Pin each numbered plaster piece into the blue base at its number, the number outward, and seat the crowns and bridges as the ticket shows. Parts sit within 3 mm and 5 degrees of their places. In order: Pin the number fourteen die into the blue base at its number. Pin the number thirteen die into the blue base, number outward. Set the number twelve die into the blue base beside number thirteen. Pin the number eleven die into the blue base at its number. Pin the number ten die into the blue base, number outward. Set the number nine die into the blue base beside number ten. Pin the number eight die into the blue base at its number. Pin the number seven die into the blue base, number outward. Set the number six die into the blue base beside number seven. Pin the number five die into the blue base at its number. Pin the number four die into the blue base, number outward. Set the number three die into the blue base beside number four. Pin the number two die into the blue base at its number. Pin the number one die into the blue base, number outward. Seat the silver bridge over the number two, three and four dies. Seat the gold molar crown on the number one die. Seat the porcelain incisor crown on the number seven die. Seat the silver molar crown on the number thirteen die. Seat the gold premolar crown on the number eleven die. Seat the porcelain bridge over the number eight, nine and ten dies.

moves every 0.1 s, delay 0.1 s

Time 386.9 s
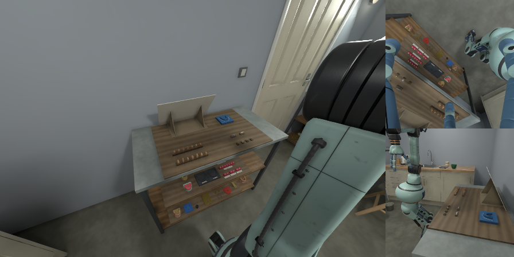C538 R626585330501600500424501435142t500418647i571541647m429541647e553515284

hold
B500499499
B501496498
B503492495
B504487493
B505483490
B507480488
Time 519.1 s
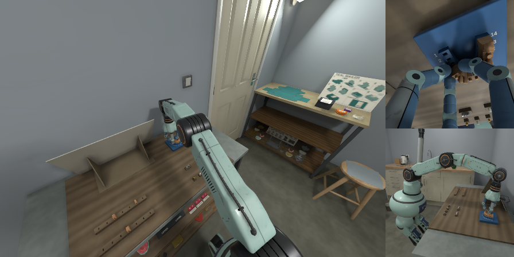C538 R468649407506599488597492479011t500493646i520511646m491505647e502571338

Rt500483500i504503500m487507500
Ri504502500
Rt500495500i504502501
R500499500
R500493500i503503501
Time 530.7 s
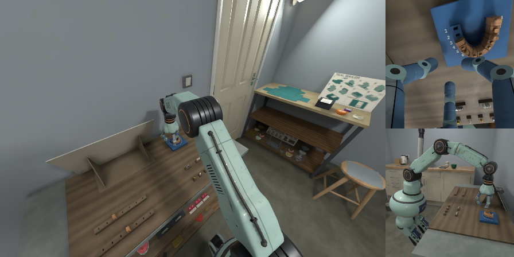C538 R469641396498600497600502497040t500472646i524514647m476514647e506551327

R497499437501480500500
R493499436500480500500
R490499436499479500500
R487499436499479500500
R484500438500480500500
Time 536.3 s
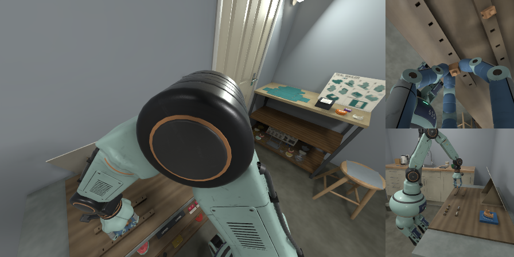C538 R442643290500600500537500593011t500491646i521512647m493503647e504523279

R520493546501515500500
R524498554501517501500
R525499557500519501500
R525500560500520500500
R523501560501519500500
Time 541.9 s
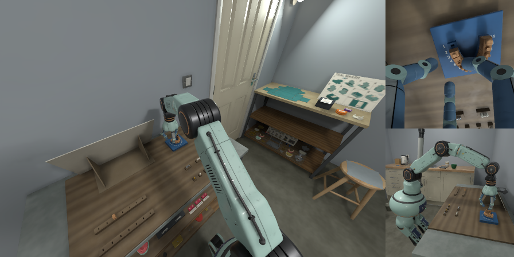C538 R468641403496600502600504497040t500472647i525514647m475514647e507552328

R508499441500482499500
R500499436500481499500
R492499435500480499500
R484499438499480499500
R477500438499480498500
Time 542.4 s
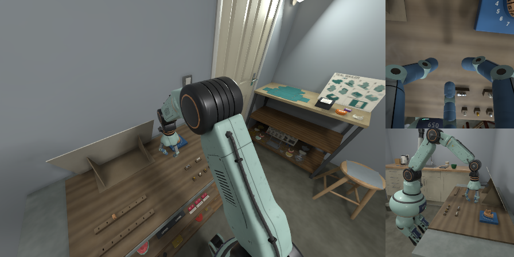C538 R470641372497600503596502530040t500472647i525514647m475514647e511532308

R472500440499481499500
R470500444499481499500
R467500445499481499500
R463500445499480499500
R461499447499480500500
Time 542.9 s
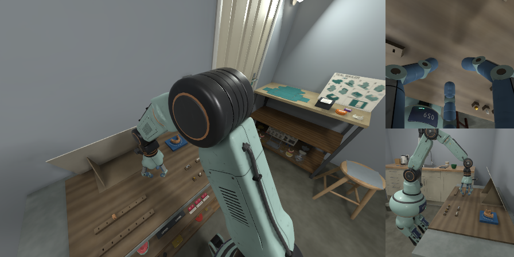C538 R455641339499600502578500563040t500472647i524514647m475514647e508525294

R461500449498481500500
R459500449498481500500
R458500451499481500500
R460501455499482500500
R465504462499485500500
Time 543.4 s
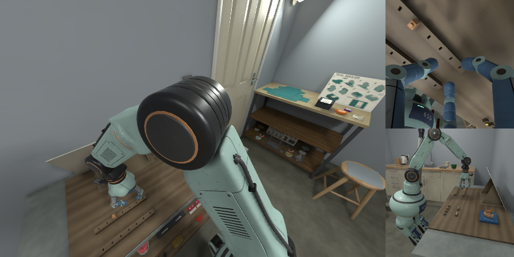C538 R433641310500600501549499587040t500472647i524514647m475514647e499527286

R474511473499490500500
R483518484499494500500
R492521493499497501500
R498521498
R500517500
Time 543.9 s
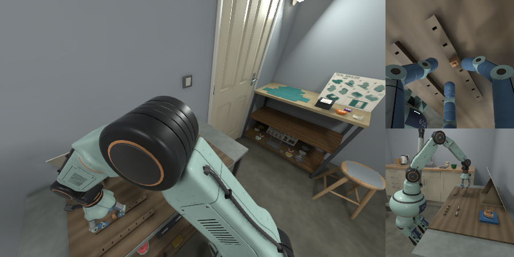C538 R421648297500600500533500594040t500472647i524514647m475514647e489533283

R500512500500500500500
R500506500
hold
hold
hold
R501500501t500505500i495497500m505497500
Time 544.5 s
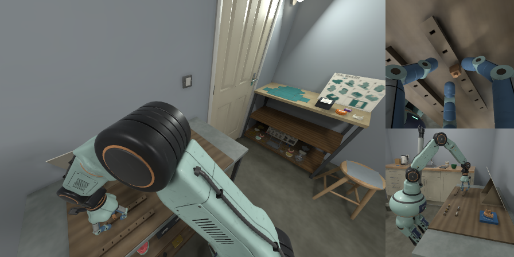C538 R421653297500600500533500594040t500472647i524514647m475514647e486535284

hold
Rt500505500i495497500m505497500
Rt500505500i495497500m505497500
Rt500505500i499500500m505497500
Rt500505500m505497499
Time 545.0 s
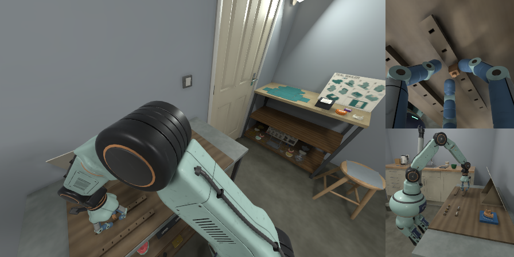C538 R422653297500600500533500594028t500478647i520511647m481511647e486535284

Rt500505500i500500499m505497499
Rt500505500m505497500
Rt500505500
Rt500505500m504498500
Rt500505500m505497500
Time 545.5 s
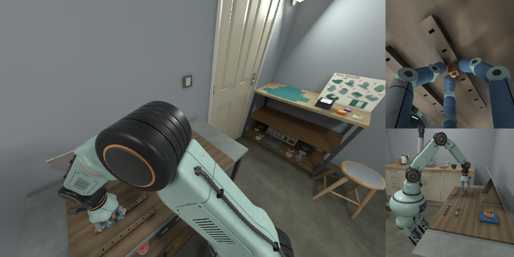C538 R422653297500600500533500594017t500487647i520512647m488507647e486535284

Rt500505500m505497500
Rt500501500m501500500
Rt500500499i498499499m501500498
hold
Ri498498499m501501499
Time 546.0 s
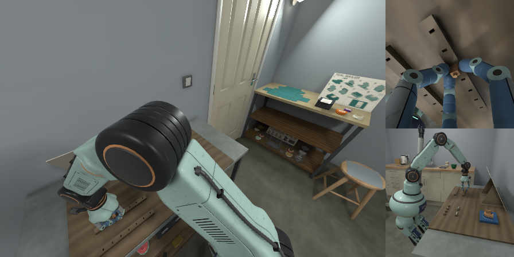C538 R422653297500600500533500594013t500490647i520512647m491504647e486535284

R500499500
R500498500
R500496500
R500494500i498499500m501499500
R500493500
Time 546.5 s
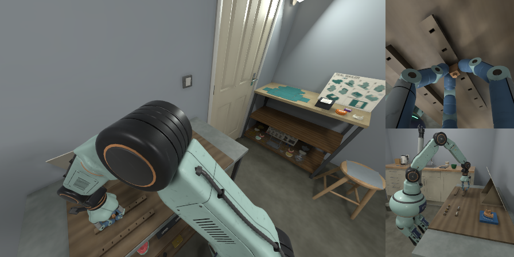C538 R422652297500600500533500594013t500490646i520511646m491505646e487534284

R500494500
R500495500
Ri498499499
hold
hold
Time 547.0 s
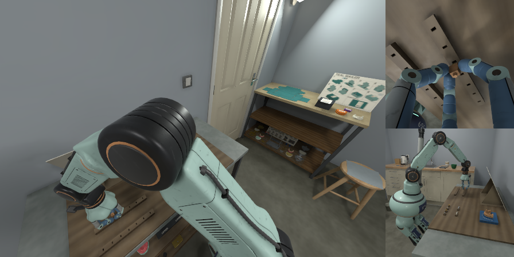C538 R422649297500600500533500594012t500490646i520511647m491504646e488533283

R500493500
R502485502500501500500
R508480508500504500500
R516480516500507500500m501500499
R526486528500512499500
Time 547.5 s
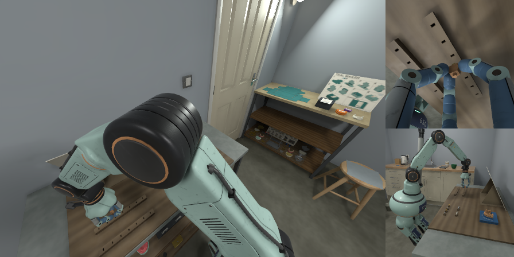C538 R423644299500600500536500593012t500490646i520511647m491504646e492531283

R535493540499517499500
R540498546499520499500
R543500550500521498500
R541500551500521498500
R539500553500522499500
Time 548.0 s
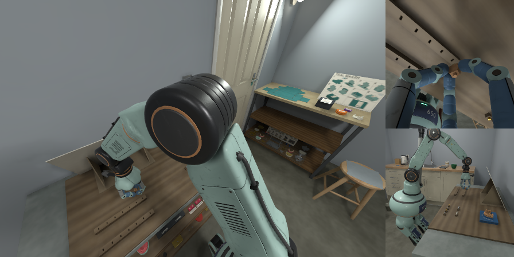C538 R442640320501600499563501578012t500490646i520511647m491504646e503526289

R538500555501522498500
R536500557501522498500
R532501557501521498500
R530501559500521498500m501501500
R525501561500521498500
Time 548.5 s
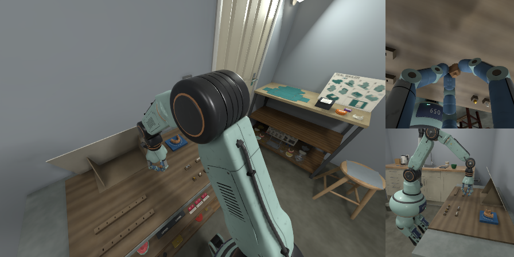C538 R462640351502600497589500545012t500490646i520511647m491504646e509528300

R520501564501522498500
R512501564502521498500m501500500
R505501567501521498500
R495501566501521498500
R485501562501521498500
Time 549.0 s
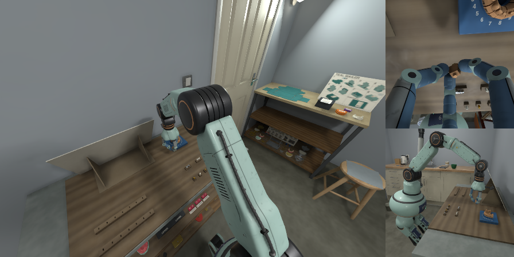C538 R472640386503600496600497506012t500490646i520512647m491505646e507542319

R479501552502518498500
R478502539502514499500
R483501523501509500500
R490501511501504500500
hold
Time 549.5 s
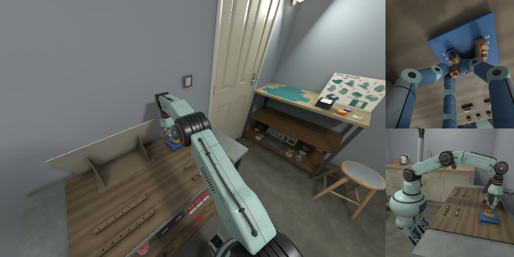C538 R463640410504600495597495476012t500490646i520512647m492505646e501571337

hold
hold
hold
R499504500500501501500m501499499
R500507500500501502500
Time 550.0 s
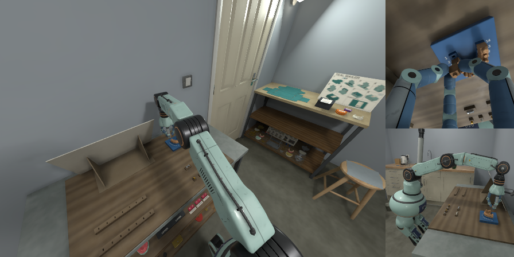C538 R462640411504600496597495475012t500490646i520512647m492505646e500573337

R501510500
R500510500m501500500
R500510499
R501508498
R501505499
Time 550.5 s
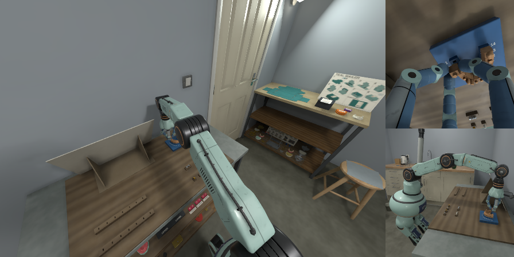C538 R462645411503600496597496474012t500490646i520512647m491504646e501573337

R501503499
R501503499
R500503500
R500503500
R500504500
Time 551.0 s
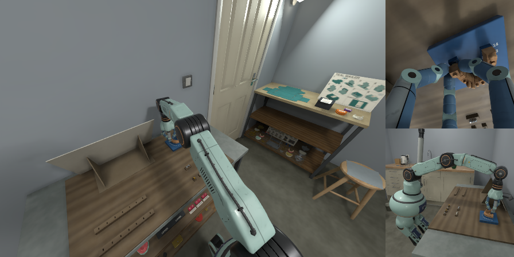C538 R463647411503600496597496474012t500490646i520512647m491504646e501572337

R500504500
R500504500
hold
hold
hold
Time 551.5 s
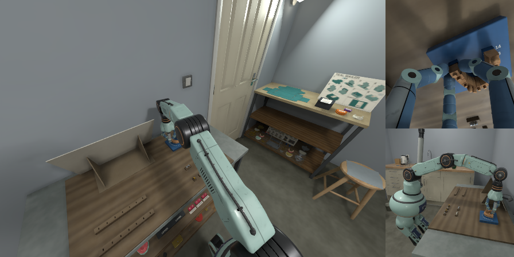C538 R463649411503600496597496474012t500490646i520511647m491504646e501572337

R500501500i499499500
Ri499500500m501500500
Rt500498500i502501500m498501500
Rt500495500i504502500m496502500
Rt500486500i510505500m487508500
Rt500485500i509505500m486509500
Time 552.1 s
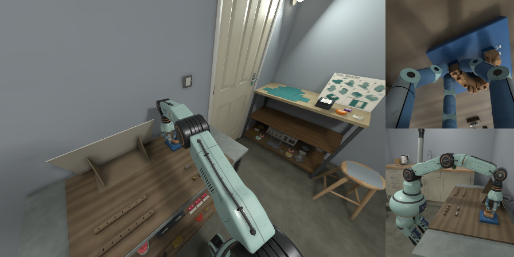C538 R463649411503600496597496474016t500488646i521513647m490505646e501573337

Rt500489500i504502499
Ri497499499
Rt500498500i495498500
R500497500
R500493500i498499500
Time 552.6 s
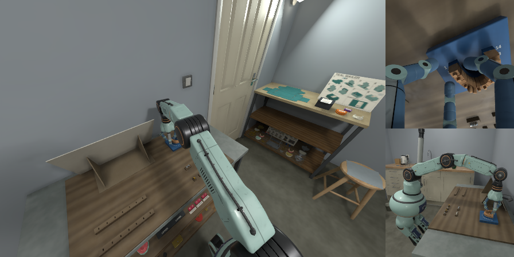C538 R463649411503600496597496474040t500473646i526515646m476514646e501573337

R500486500
R500479500t500495500i504502500m495503500
R500473500502499501500t500483500i515508500m485509500
R500469500503498503500t500472500i525514500m476514500
R500463500504498504500t500466500i531517500m470517500
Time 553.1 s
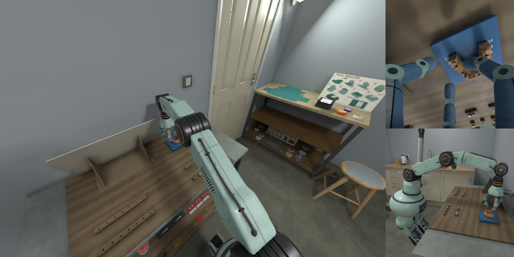C538 R463640410502600497597497475052t500465647i529517647m471517646e502568336

R501460500505498505500t500464500i533519500m467519500
R501457499506497506500t500474500i521512500m479512500
R501454499507497507500t500489500i513507499m487507499
R501452499508497508500t500495499
R501452499509496508500
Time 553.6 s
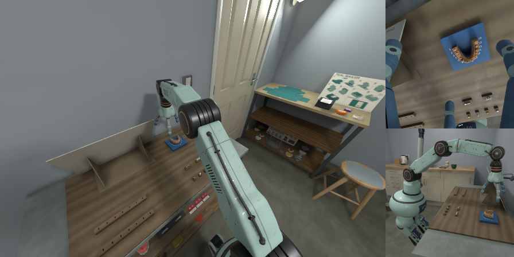C538 R462618411491599508597510480142t500419647i569540647m432540647e507552328

R499452499509496508500t500499500
R496453498509497507500
R489454494509497507500t500501500
R480459489509497507500
R469461485509497506500
